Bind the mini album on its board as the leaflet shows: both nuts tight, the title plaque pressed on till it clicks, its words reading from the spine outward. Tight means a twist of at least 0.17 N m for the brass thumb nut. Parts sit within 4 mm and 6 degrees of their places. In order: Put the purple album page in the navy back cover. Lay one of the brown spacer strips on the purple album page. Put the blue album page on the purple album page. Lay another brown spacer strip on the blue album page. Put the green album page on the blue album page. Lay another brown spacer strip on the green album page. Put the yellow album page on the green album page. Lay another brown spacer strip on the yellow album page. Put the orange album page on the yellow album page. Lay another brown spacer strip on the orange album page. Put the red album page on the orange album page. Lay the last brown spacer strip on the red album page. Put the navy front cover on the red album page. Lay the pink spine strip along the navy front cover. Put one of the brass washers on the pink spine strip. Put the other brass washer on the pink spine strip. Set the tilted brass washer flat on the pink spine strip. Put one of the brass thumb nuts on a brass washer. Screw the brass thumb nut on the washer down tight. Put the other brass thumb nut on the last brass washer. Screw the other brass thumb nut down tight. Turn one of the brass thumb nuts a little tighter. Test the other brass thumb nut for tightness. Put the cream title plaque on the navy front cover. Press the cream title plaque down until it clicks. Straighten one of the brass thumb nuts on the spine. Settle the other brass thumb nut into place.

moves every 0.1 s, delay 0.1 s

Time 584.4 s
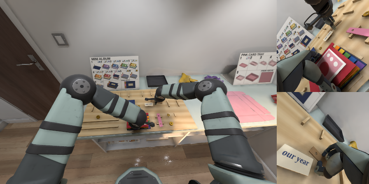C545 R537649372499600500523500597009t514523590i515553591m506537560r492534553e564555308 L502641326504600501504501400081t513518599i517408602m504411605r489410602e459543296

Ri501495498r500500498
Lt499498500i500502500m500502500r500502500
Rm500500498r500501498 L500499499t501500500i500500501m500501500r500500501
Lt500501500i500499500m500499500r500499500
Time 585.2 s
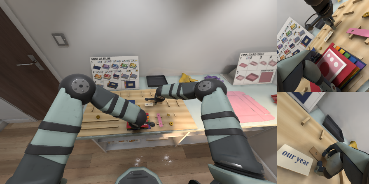C545 R537649372499600500523500597009t514523590i515553592m506537555r492535550e564554308 L502640325504600501504501400081t513520598i517406602m504409605r489408602e459543296

L500480499t498505497i500493496m500490494r500493495
L500479499t501503498i501494496m500491494r500493495
L499484500t501499500r500494495
L500491500r500496497
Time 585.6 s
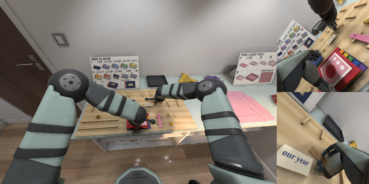C545 R537649372499600500523500597009t514523590i515553592m506537555r492535550e564555308 L502632325504600502504501400081t512524595i517400598m503400599r489401597e457537294

hold
L500499499
hold
hold
R500496499 L494500502t500504497i500496497m500496497r500496497
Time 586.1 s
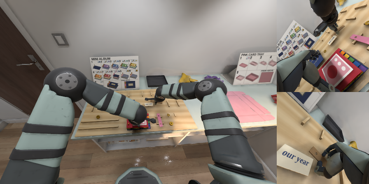C545 R537649372499600500523500597009t514523590i515553592m506537555r492535550e564555308 L502631325504600501504501400081t513522596i518399597m503398598r489398595e456536293

R500490499 L487500505
R499479500 L476499510
R498471498t501504498i501495498m500501499r499501498 L465499514501499501500t500501499
R494469494500497499500 L457500518500499501500e459504501
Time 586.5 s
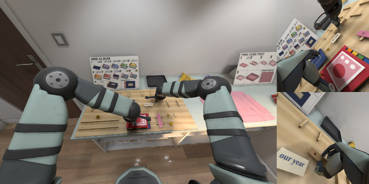C545 R537645372499600500523500597009t514523591i515553592m506537555r492535550e564551306 L496631328503600501504501400081t513526593i518395594m503395595r489395592e450536293

R489473490500493500500 L454500520e453506499
R482482484500483501500t500504498m500500498r500501499 L451500522e453506495
R476491478499474501500 L451500522500499501500e457506492
R472496473499468501500 L452500522
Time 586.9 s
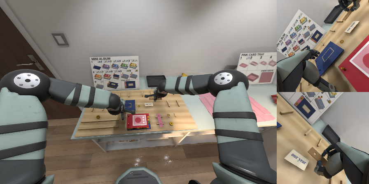C545 R532634367499600500504500600010t515523591i515553592m506538554r491536547e568543303 L474631339502600502506501400081t513526593i518395594m503394595r489394592e432537292

R468498470499466501500 L452500521
R466500468499465501500 L452499521
R466500468499465502500 L453499521500499501500
R466500468499465502500e504504501 L457500519
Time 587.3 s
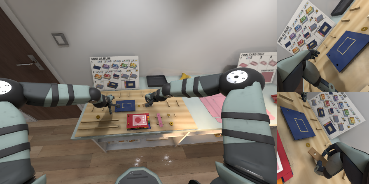C545 R519633355499600498460502592009t515523591i515553592m506537553r491536547e573540300 L456631348501600502506502400081t513526593i518395594m503394595r489394592e415539287

R467501468499465501500e499506504 L463500517
R467501469499465501500 L474500512
R466500468498465502500 L484499506
R466500468498466502500 L493499502
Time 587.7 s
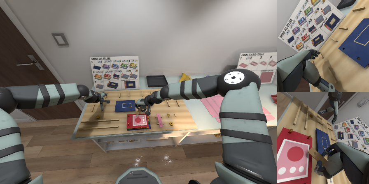C545 R504634341499600496419502558009t515523591i515553592m506537553r491536547e573541301 L440631355500600502507501400081t513526593i518395594m503394595r489394592e408542283

R469500470499468501500
R474500475499473501500 L501499499
R479500481499479501500
R486500486500485501500
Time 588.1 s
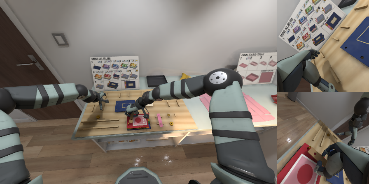C545 R490634328501600493400501510009t515523591i515553592m506537553r491536547e564542303 L438631356500600502507502400081t513526593i518395594m503394595r489394592e407543283

R491500490500490501500
R495500493499494501500
R497499495500496500500
R498499497500497500500
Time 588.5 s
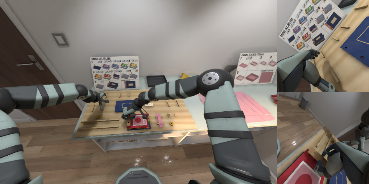C545 R486634324501600493400500495009t515523591i515553592m506537553r491536547e560543304 L438631356500600502507502400081t513526593i518395594m503394595r489394592e407543283

hold
R500499498
R500499498500499500500
hold
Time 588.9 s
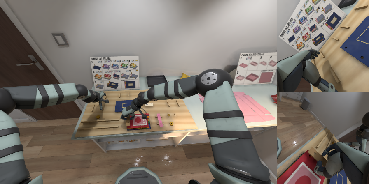C545 R485634324501600492400500493009t515523591i515553592m506537553r491536547e559543304 L438631356500600502507502400081t513526593i518395594m503394595r489394592e407543283

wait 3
R502500499 L502499499
R503500499
L502499499
hold
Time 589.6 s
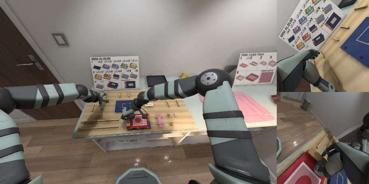C545 R485634323501600492400500492009t515523591i515553592m506537553r491536547e559543304 L438631356500600502507502400081t513526593i518395594m503394595r489394592e407543283

hold
hold
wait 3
R500500499499500500500
R500500500497500499500
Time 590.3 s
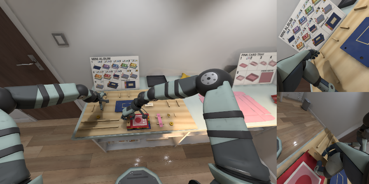C545 R485634323501600492400500492009t515523591i515553592m506537553r491536547e559543304 L438631356500600502507502400081t513526593i518395594m503394595r489394592e407543283

R501500500495499498500
R501500500494499498500
R500500499495499498500
R500500499496499499500
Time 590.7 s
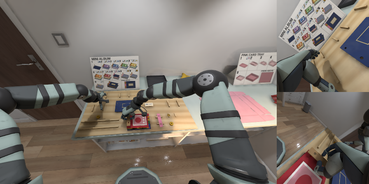C545 R485635324504599485400503491009t515523591i515553592m506537553r491536547e557545305 L438631356500600502507502400081t513526593i518395594m503394595r489394592e407543283

R501501499
R501503499
R501505499
R501506499
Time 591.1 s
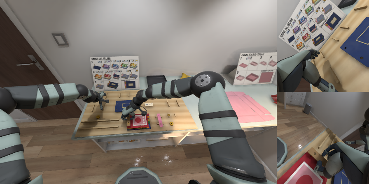C545 R485635323505598482400503491009t515523591i515553592m506537553r491536547e556546305 L438631356500600502507502400081t513526593i518395594m503394595r489394592e407543283

R501507499
R501507499
R501507499
R501506499
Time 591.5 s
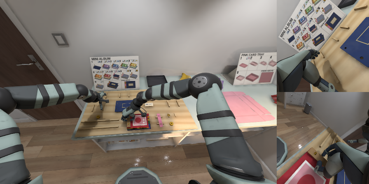C545 R485639323505598482400503491009t515523591i515553592m506537553r491536547e556548306 L438631356500600502507502400081t513526593i518395594m503394595r489394592e407543283

R501503499
hold
hold
Rt499502499i500497498
Rt499500500i500499500
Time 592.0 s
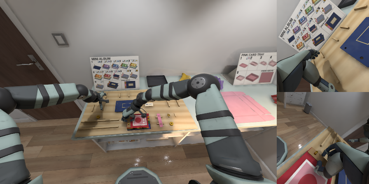C545 R485640323505598482400503491009t515523591i515553592m506537553r491536547e555549306 L438631356500600502507502400081t513526593i518395594m503394595r489394592e407543283

R501498499t500499500i500501500
R501497499
R501492499t500498500i500502500
R501487499t499496500i499505500m500499504r500499503
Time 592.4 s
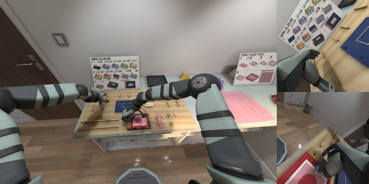C545 R485640323505598482400503491010t515523591i515554592m506537553r491536547e555549306 L438631356500600502507502400081t513526593i518395594m503394595r489394592e407543283

R501485499t499495500i499507500m500499506r500498505
R501486499m500499507r500498506
R500491499m500500505r500499505
Rm500500504
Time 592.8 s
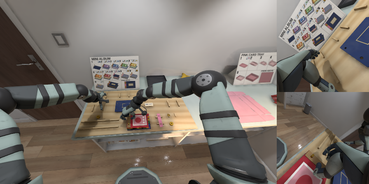C545 R485634323505598482400503491018t514518591i514561592m506536559r491534552e556545305 L438631356500600502507502400081t513526593i518395594m503394595r489394592e407543283

Rr500500502
hold
R502499499t500499500i500501500 L502499499
R507499500 L506500499
R514500501501500500500e511502500 L513500500
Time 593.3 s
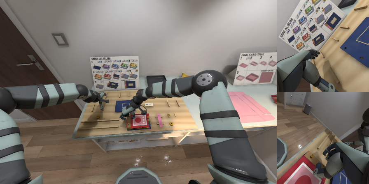C545 R485633323505598482400503491019t514517591i514561592m506536562r491534555e557544305 L438631356500600502507502400081t513526593i518395594m503394595r489394592e408543283

R525500503503500500500 L524501501500500501500
R536500506504501501500 L535502502e524503516
R546500508504501502500 L545503502e530505519
R551500508505500502500 L549503502
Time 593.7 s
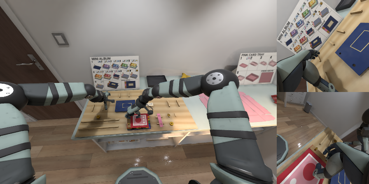C545 R496633326504599486400503491020t514516591i514562592m506536562r491534555e565543303 L448632357500600501507502400081t513526593i518395594m503394595r489394592e414542287

R552500508505500501500 L548503503501500500500
R551500508505501501500 L543503502
R549500508505501501500 L532502501
R546500507505500500500 L523501500
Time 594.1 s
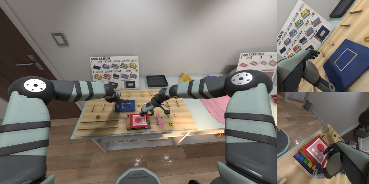C545 R517634330501600493400501492020t514516591i514562592m506536562r491534555e579540298 L468634358500600502507502400081t513526593i518395594m503394595r489394592e429544295

R537500506504500500500 L514501500
R526500504 L509500500
R517499503502500500500 L505500500
R511499502 L503499500
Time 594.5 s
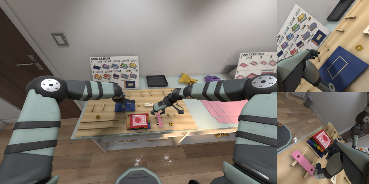C545 R534634333500600499400500493020t514516591i514562592m506536562r491534555e588540293 L476635359500600502507502400081t513526593i518395594m503394595r489394592e436545297

R507500500 L502499499
R504499500
R502499500
L500500499
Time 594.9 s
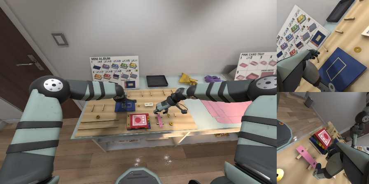C545 R538634334500600500400500493020t514516591i514562592m506536562r491534555e590540292 L477635359500600502507502400081t513526593i518395594m503394595r489394592e437545297

R500499499
R501499499501500500500
hold
hold
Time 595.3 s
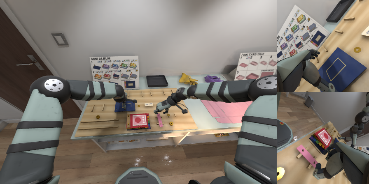C545 R539634334500600501400500493020t514516591i514562592m506536562r491534555e591540291 L477635359500600502507502400081t513526593i518395594m503394595r489394592e437545297

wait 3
R498499498 L498499498
R497499498
R498499499 L498499499
hold
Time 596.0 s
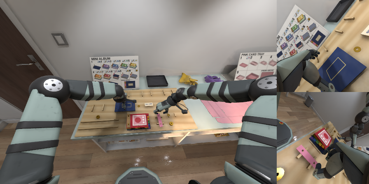C545 R538634334500600501400500493020t514516591i514562592m506536562r491534555e590540292 L477635359500600502507502400081t513526593i518395594m503394595r489394592e437545297

hold
hold
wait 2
L500505499
L500512500500499500500
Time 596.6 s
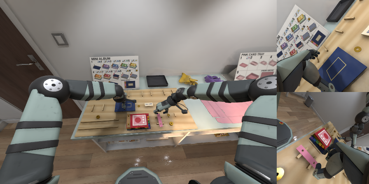C545 R538634334500600501400500493020t514516591i514562592m506536562r491534555e590540292 L477635359500600502507502400081t513526593i518395594m503394595r489394592e437545297

L500519500
L500522499
L499519499
L499514499
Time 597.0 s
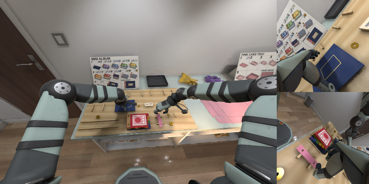C545 R538634334500600501400500493020t514516591i514562592m506536562r491534555e590540292 L477643359500600502508502400081t513526593i518395594m503394595r489394592e438550299

L500507499
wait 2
Li500501501m500502501r500501501
Lt500496503i500505504m500505504r500504504
hold
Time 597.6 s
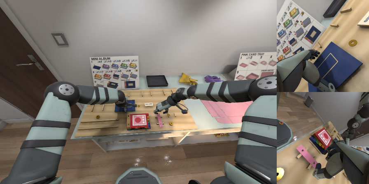C545 R538634334500600501400500493020t514516591i514562592m506536562r491534555e590540292 L477646359500600502508502400081t513526593i518395594m503395595r489395592e439553300

Li500506504m500505504r500505504
Lt500503498i500506504m500506503r500507504
L499500499i500506503m500506503r500507504
Li500506503m500505503r500507504
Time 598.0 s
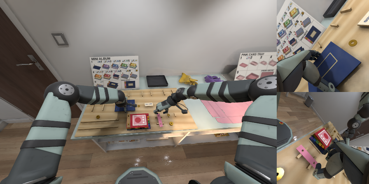C545 R538634334500600501400500493020t514516591i514562592m506536562r491534555e590540292 L477646359500600502508502400081t513524596i518402599m503401600r489400597e439553300

Li500501500m500504503r500506503
Lm500504503r500506503
Lm500505502r500506502
Li500498499m500506501r501500500
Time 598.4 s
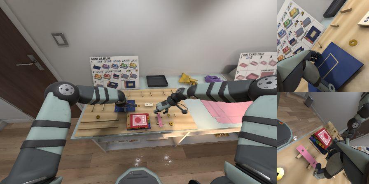C545 R538634334500600501400500493020t514516591i514562592m506536562r491534555e590540292 L477646359500600502508502400081t513527593i518405601m503406603r489407601e439553300

Lm500506501r500499499
hold
Lt500499501m500498500
Lt500496503i500502501m500499500
Lt500493504i500504501m500501500
Lt500495503
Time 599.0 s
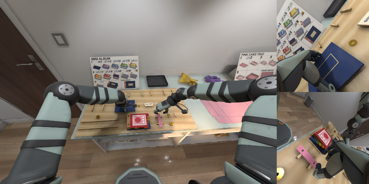C545 R538634334500600501400500493020t514516591i514562592m506536562r491534555e590540292 L477646359500600502508502400081t513527594i518403600m503409604r489408601e439553300

Lt499496502i500503502m500505501
Li500503502m500506502r501502501
hold
Lr501503501
L499500499
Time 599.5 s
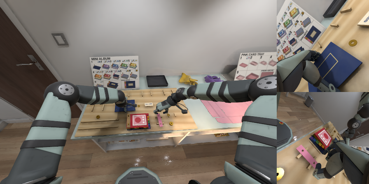C545 R538634334500600501400500493020t514516591i514562592m506536562r491534555e590540292 L477646359500600502508502400081t514522596i518405601m503409605r490407600e439553300

hold
L499498499t498499500r500503501
L499494499
L500486499e498494498
L500474498e496488496
L503468494e498482494
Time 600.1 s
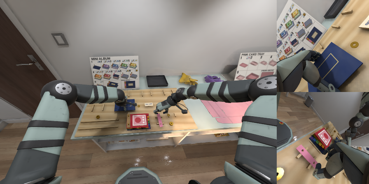C545 R538634334500600501400500493020t514516591i514562592m506536562r491534555e590540291 L477642359500600502508502400081t513523596i518406601m503409605r489407600e438551299

L511472484e503481493
L520481472e509485495
L527491463e516490497
L532498458
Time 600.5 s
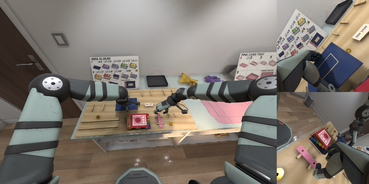C545 R538634334500600501400500493020t514516591i514562592m506536562r491534555e590540292 L484632351500600502508502400081t513523596i518406601m503409605r489407600e439543296

L532501458501500499500m501506501r500504501
L529501461
L523501468
L517500476
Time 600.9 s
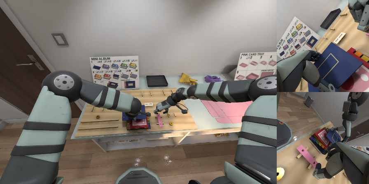C545 R538634334500600501400500493020t514516591i514562592m506536562r491534555e590540292 L496632335501600503508503400081t513523596i518406601m504409605r489408601e450540295

L511500484
L507500490
L504500493
L502499495
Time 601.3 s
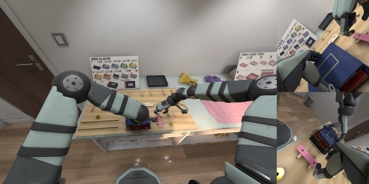C545 R538634334500600501400500493020t514516591i514562592m506536562r491534555e590540292 L502633327501600502508502400081t513523596i518406601m504409605r489408601e457539295

L501499497
L501499497
hold
hold
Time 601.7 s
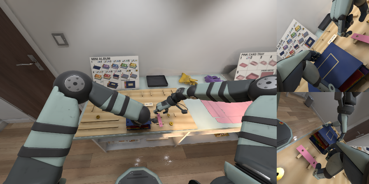C545 R538634334500600501400500493020t514516591i514562592m506536562r491534555e590540292 L503633326501600502508502400081t513523596i518406601m504409605r489408601e458539294

hold
R499502496 L499502498500501500500
R499506493 L500504498
R499512490499501500500 L501505498499501500500
R499517488e504512504 L501504499499501500500
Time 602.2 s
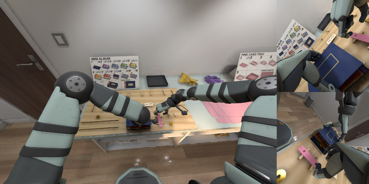C545 R538636333500600501400500493020t514516591i514562592m506536562r491534555e590540292 L503634326501600502507502400081t513523596i518406601m504409605r489408601e459540295

R499519489 L500504499
R499518493 L499503499
R499514497 L499504499
R499509499 L499506499
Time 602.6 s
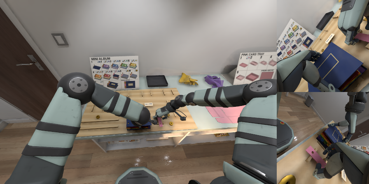C545 R538644329500600500400500494020t514516591i514562592m506536562r491534555e591545294 L503636326501600501506501400081t513523596i518406601m504409605r489408601e459541295

R499504499 L499508499
L499509499e498510505
L499506499
hold
